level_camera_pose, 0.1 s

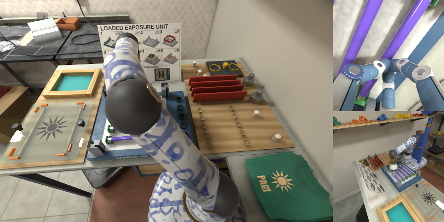R -140 505 468, -4 100 -1, -8 1 100, 0, tips 0 -4 145, 3 5 146, -6 4 146. Base. Head -5 53. Camera 581, 0 80 60, 100 0 0
R465626367496600499492501600000t500500500i500500500m500500500 B500500500 E500500

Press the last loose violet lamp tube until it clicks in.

R465629367497600499492501600029t500525480i468480467m531481469 E499500
